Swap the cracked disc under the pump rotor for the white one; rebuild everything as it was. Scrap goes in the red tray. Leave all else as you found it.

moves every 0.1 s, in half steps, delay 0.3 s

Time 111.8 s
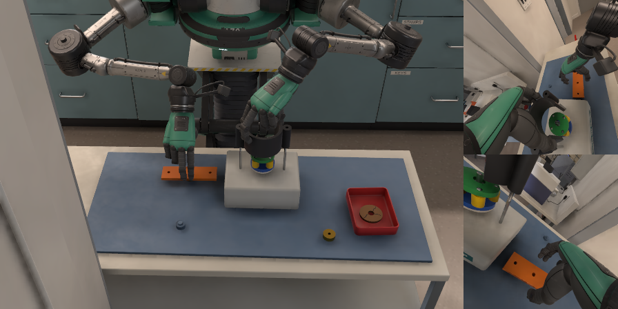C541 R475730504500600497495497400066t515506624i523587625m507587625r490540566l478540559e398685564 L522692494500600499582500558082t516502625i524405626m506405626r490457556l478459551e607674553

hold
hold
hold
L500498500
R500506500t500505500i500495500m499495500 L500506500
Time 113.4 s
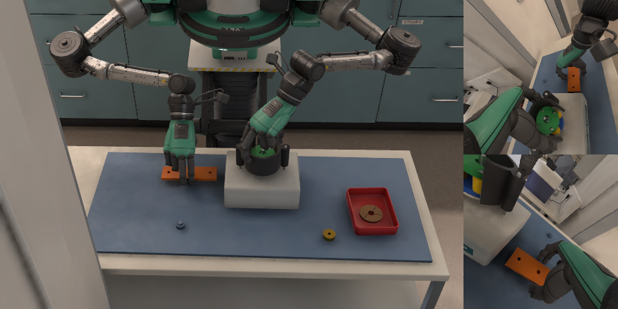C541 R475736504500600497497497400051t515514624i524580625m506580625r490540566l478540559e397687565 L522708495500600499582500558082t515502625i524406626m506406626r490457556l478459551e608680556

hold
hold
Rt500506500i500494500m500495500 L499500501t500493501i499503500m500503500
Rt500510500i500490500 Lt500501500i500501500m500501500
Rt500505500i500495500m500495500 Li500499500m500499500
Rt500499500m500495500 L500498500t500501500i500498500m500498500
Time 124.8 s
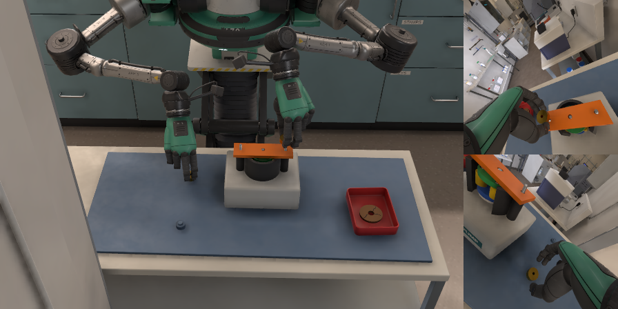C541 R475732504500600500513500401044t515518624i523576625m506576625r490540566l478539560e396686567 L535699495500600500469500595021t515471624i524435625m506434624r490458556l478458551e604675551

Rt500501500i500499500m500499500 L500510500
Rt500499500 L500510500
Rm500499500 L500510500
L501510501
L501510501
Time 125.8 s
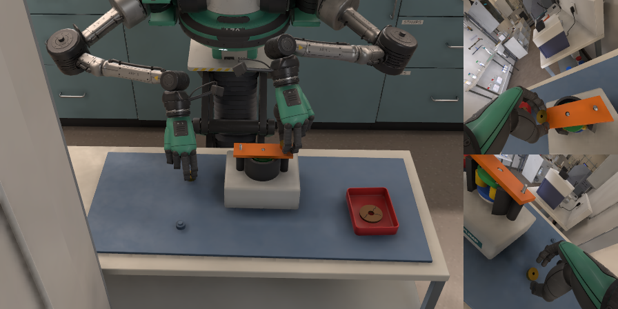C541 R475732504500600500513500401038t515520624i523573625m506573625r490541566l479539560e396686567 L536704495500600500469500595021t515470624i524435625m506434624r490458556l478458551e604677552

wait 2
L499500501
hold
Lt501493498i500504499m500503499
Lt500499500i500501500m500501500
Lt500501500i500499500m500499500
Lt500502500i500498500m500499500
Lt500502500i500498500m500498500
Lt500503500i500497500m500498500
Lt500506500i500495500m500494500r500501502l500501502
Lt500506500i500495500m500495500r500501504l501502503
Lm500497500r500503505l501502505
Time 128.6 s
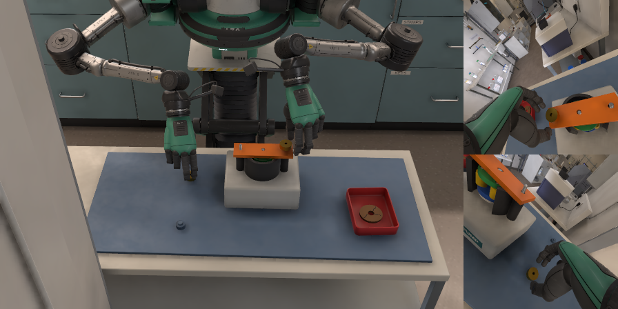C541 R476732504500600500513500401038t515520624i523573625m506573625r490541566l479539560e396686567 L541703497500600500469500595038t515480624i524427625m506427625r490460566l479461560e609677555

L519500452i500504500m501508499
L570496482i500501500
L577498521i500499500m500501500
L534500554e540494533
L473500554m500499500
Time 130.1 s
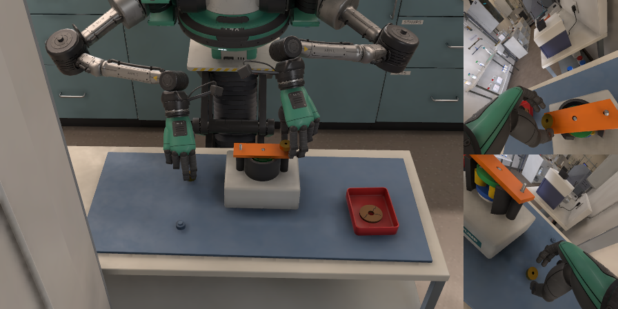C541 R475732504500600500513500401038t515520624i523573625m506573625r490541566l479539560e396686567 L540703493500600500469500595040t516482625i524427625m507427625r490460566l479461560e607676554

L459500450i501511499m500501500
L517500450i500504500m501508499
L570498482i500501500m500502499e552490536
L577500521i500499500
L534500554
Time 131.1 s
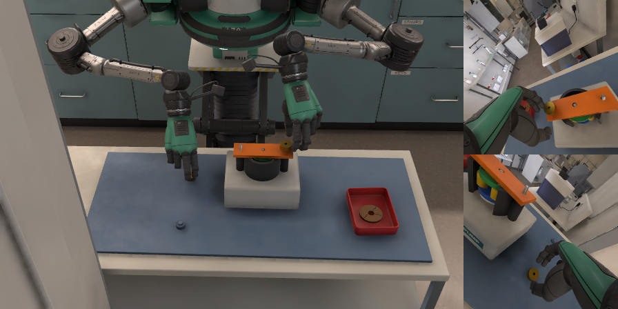C541 R476732504500600500513500401038t515520624i523573625m506573625r490541566l479539560e396686567 L539703499500600500469500595039t515480624i523425625m506427625r490460566l479461560e608677555

L570498482i500501500
L577498521i500499500m500501500
L532500553m500499500
L473500554m500499500
L424500521
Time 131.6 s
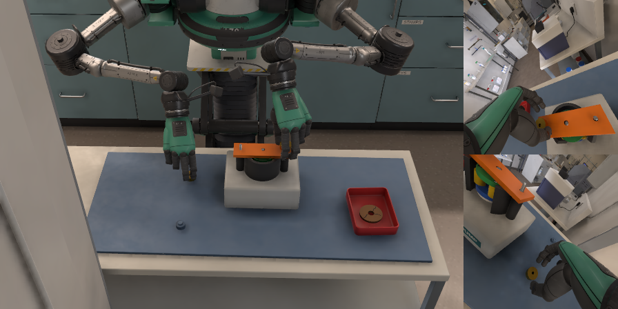C541 R475732504500600501513500401038t515520624i523573625m506573625r490541566l479539560e396686567 L536703491500600500470500595040t519483625i524427625m506427625r490460566l479461560e604676551

L420500479i500502500
L459502450i501511500
L517500450m501508499
L569496480i500501500e550490534
L572498511i500499500m500501500
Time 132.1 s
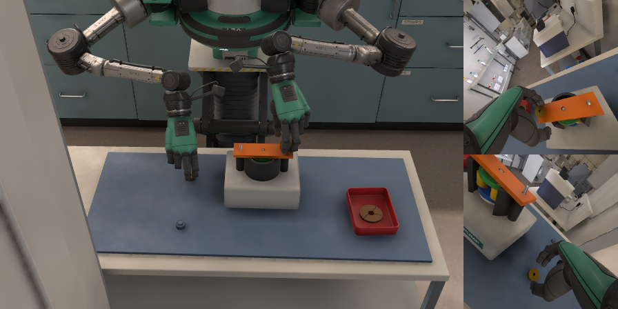C541 R476732504500600501513501401038t515520624i523573625m506573625r490541566l479539560e396686567 L532704497500600500468500595044t515480624i524424625m505419626r490460566l479461560e602678550

L517500522
L466502518
L463502509
hold
hold
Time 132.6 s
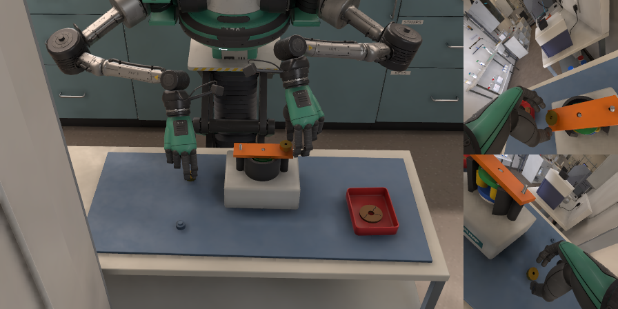C541 R476732504500600500513500401038t515520624i523573625m506573625r490541566l479539560e396686567 L540703494500600500469500595039t515481625i524427626m506427625r490460566l479461560e607677554

hold
hold
L499500499
hold
L499500499
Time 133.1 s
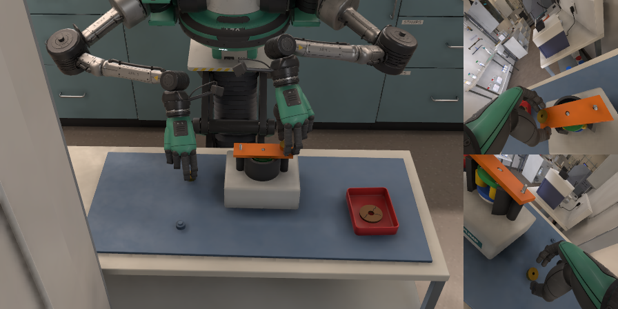C541 R476732504500600500513500401038t515520624i523573625m506573625r490541566l479539560e396686567 L536704495500600500469500595038t515480624i524427626m506427625r490460566l479461560e604677552

L500500500
hold
hold
L512498525
L514498544
L476498525
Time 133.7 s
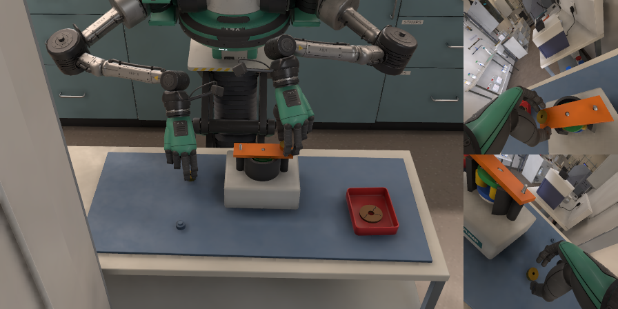C541 R475732504500600500513500401038t515520624i523573625m506573625r490541566l479539560e396686567 L536704495500600500469500595038t515480624i524427626m506427625r490460566l479461560e604677552

L438500490i499507499e445498459
L451500459i499512499m500501500
L497500445
L557498469i500501500m501505499
L584498508i500498500m500501500
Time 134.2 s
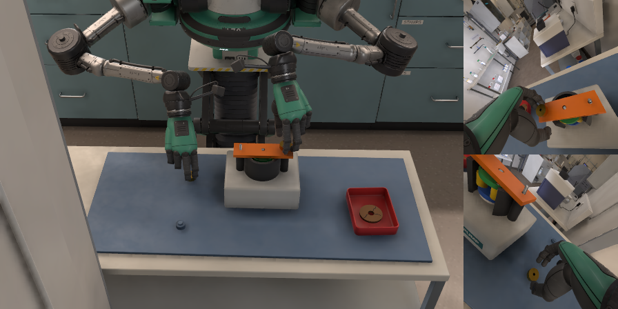C541 R476732504500600501513501401038t515520624i523573625m506573625r490541566l479539560e396686567 L533704498500600500468500595044t515480624i524422626m505419627r490460566l479461560e602677550

L549498547
L491500561t497495499m500499500
L436500532t499499500e463502470
L415498490e435498449
L444500457i501509500
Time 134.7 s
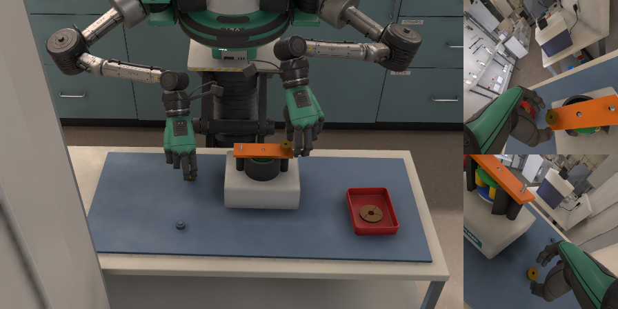C541 R476732504500600500513500401038t515520624i523573625m506573625r490541566l479539560e396686567 L541704495500600500469500595039t515481625i524427625m506427625r490460566l479461560e609677555

L497500445i500507500m501508499
L559498470i500501500m500504499
L585498510m500501500
L548500546
L490500560t498495499
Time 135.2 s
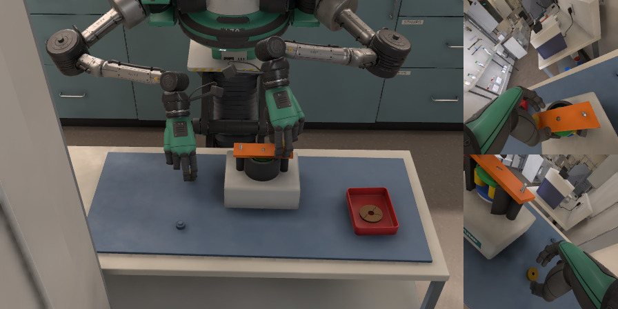C541 R475732504500600501513501401038t515520624i523573625m506573625r490541566l479539560e396686567 L531704492500600501469500595039t515480625i524427626m506426625r490460566l479461560e600677548

L434500534t500499500e463500470
L415498490
L445500456i501509499
L499500443i500507499m501508498
L559498470i500501500
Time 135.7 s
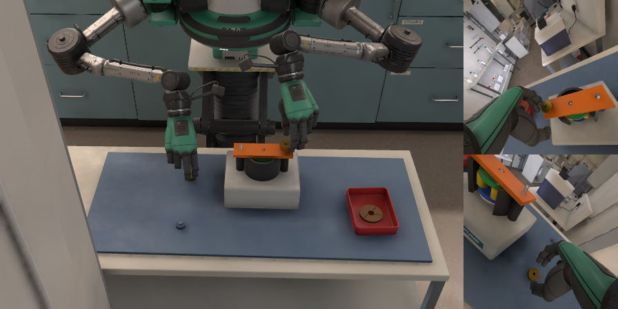C541 R476732504500600500513500401038t515520624i523573625m506573625r490541566l479539560e396686567 L537704499500600499468500595042t515479624i523418626m506427625r490460566l479461560e606677553

L582498510
L548500546
L490500560t497495499m500499500e511498508
L436498532e464500468
L415498490t500499500e434502448
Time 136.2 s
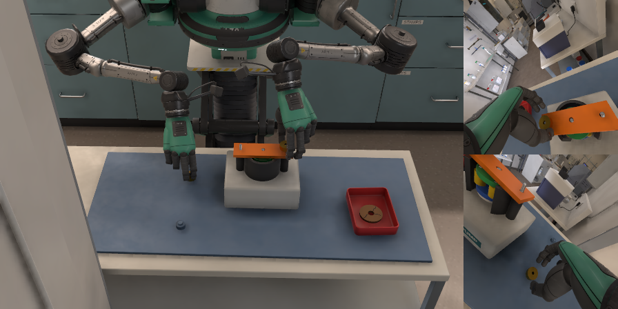C541 R475732504500600500513500401038t515520624i523573625m506573625r490541566l479539560e396686567 L539704493500600500469500595042t517484625i524427625m506427625r490460566l479461560e606677553

L447500457i501509499e450500463
L500500445i500506499m501508499e490496493
L559498470i500501500e537496528
L582500510e562498548
L548500546e549498539
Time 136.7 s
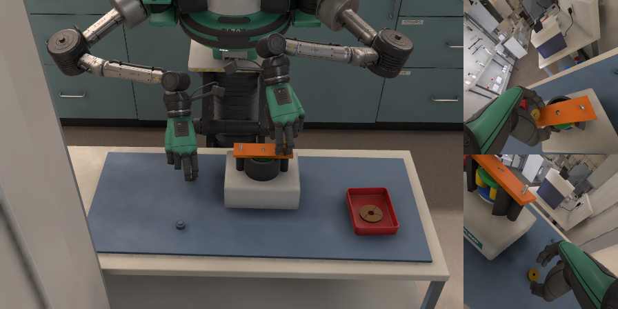C541 R476732504500600501513501401038t515520624i523573625m506573625r490541566l479539560e396686567 L530704495500600500469500595040t515479624i524426625m506423625r490460566l479461560e600677548

L491500558t497496499
L436500532
L416500492
L445502459i501509499
L499500446i500506499
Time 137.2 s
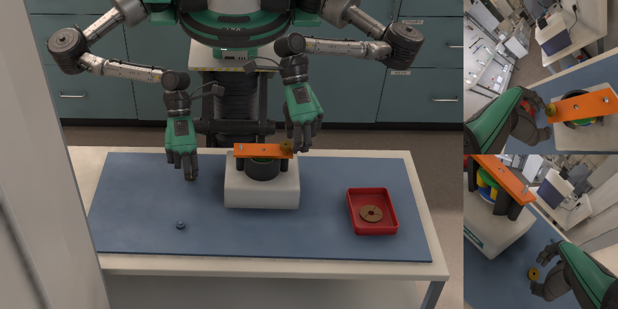C541 R476732504500600500513500401038t515520624i523573625m506573625r490541566l479539560e396686567 L540704499499600500469500595038t515480625i524427625m506427625r490460566l479461560e609676555

L559498468i500501500m501504499
L584498508m500501500e566490550
L548500546e549494539
L491500561m500499500e513498510
L437500534
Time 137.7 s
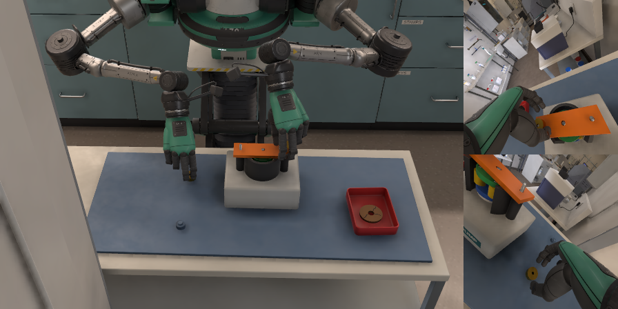C541 R475732504500600500513500401038t515520624i523573625m506573625r490541566l479539560e396686567 L535704491500600501469499595039t517481624i524428625m506427625r490460566l479461560e603677550

L415498490
L444500457i501509499
L497500445i500506499m501508499
L560498469i500501500
L582500504m500501500
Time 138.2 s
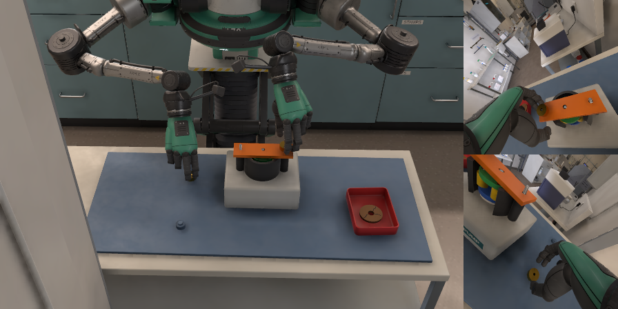C541 R476732504500600501513501401038t515520624i523573625m506573625r490541566l479539560e396686567 L533704498500600500468500595044t515480624i523422626m505419626r490460566l479461560e603677550

L537500522
L479502519e491498492
L461502512
hold
L496498502
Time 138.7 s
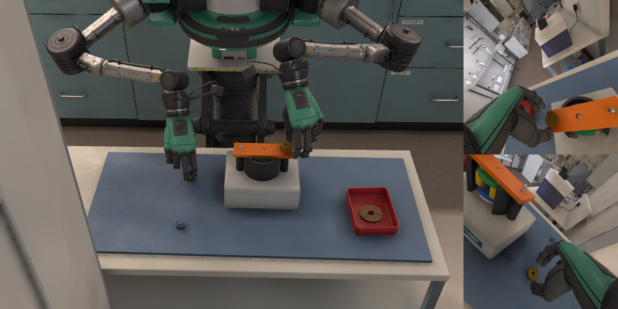C541 R476732504500600500513500401038t515520624i523573625m506573625r490541566l479539560e396686567 L541704494500600500469500595039t515481624i524427625m506427625r490460566l479461560e607677554

hold
R501500501 Lt500498500i500503500m500503500
R497508500 Lt500492500i500508500m500508500
R494516500 Lt500489500i500511500m500512500
R497520500 Lt500497500i500501500m500501500
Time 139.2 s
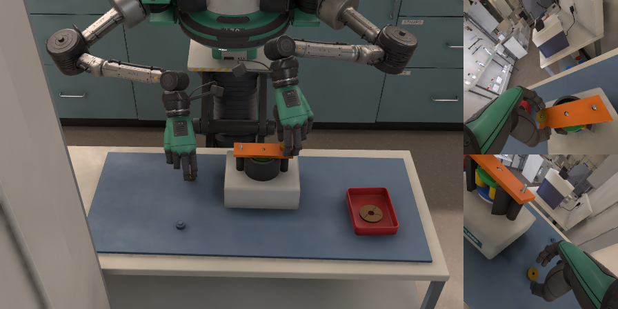C541 R475732504500600500513500401038t515520624i523573625m506573625r490541566l479539560e396686567 L536704495500600500469500595038t515480624i524427625m506427625r490460566l479461560e605677552

R500520500 Lt501496499i500502499m500502499r500500499l500500499
R501518501 Lt501487496i499506498m500506497r500500497l500500497
R501518501 Lt502478492i498511496m499511495l501500497
R500512500 Lr500500497
L500498500500504500500t501482494i499511497m499511496r500500497l501499498
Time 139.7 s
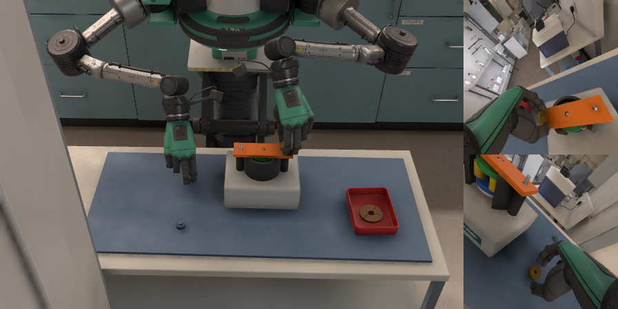C541 R475736504500600501513501401038t515520624i523573625m506573625r490541566l479539560e396687567 L536704495500600500469500595024t515473624i524434625m506433625r490460566l479461559e605677552

L501498501500526500500t501486496i499508498m500509497l501500498
L501498501500552500500r500500497l500500498
L501498501499564501500l500500498
L499498501500566503500t499483495i499510498m500509497r500499497l500500498
L499498501500568503500t499480494i499511497m500509497l500499498
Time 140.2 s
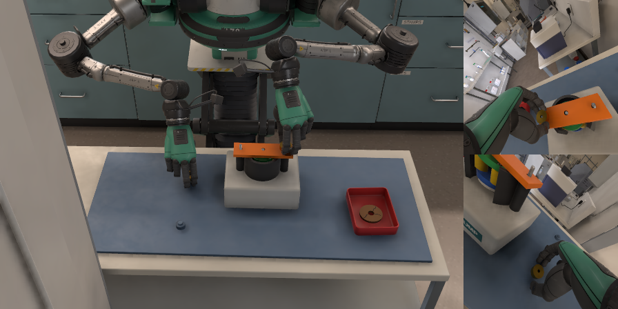C541 R475739504500600501513500401038t515520624i523573625m506573625r490541566l479539560e396688568 L535705495500600500476500597020t516470623i524436625m506435625r490460561l479460555e606677553

L499498501499566501500t498478492i499512496m500511496r500499498l500499498
L499498501499550501500r499499498e517492519
L499498501500532500500l500499499
L499498501500524500500r500499499
L499498501500522500500
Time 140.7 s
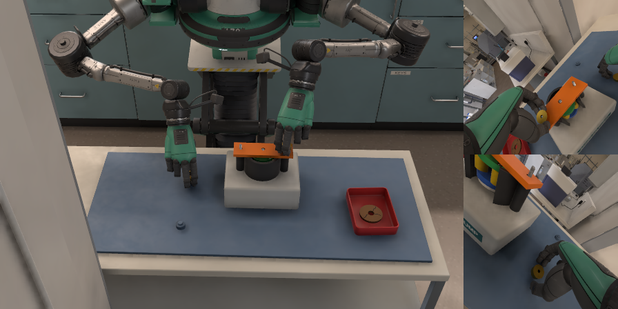C541 R475739504500600501513500401038t515520624i523573625m506573625r490541566l479539560e396688568 L536705495500600500535500594019t518470624i524436625m506435625r490459558l479459552e615676562

L499498501500522500500
L499498501499522501500
L499498501499522501500
L499498501500522500500
L497498500500524500500t498479493i498511497r499499499
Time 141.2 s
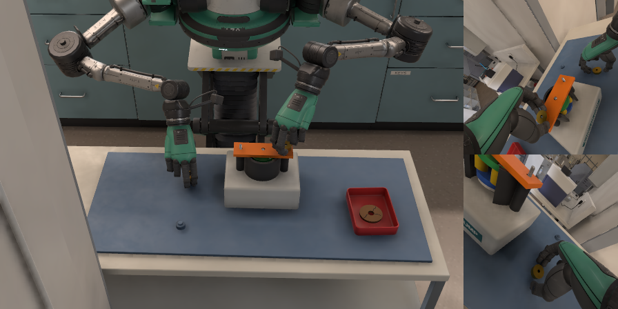C541 R475739504500600501513501401038t515520624i523573625m506573625r490541566l479539560e396688568 L536705495500600500557500582019t517470624i524436625m506435625r490458556l478458551e616676563

L497498500501524501500
L499498501500494500500t497478492
hold
hold
hold
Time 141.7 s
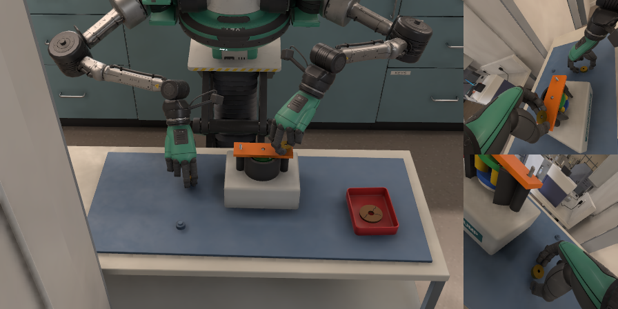C541 R475739504500600500513500401038t515520624i523573625m506573625r490541566l479539560e396688568 L536704495500600500572500569019t517470624i524436625m506436625r490457556l478458551e617676564

hold
Rt500503500i500497500m500496500 L500500500t499485495i499506498m500507497
Rt500509500i500491500m500490500 Lt500497499i500502499m500502499
Rt500511500i500489500m500489500 Lt500501500i500499500m500499500
Rt500509500i500496500m500494500 Lt500501500i500499500m500499500
Rt500499500m500499500 Lt500501500i500498500m500498500
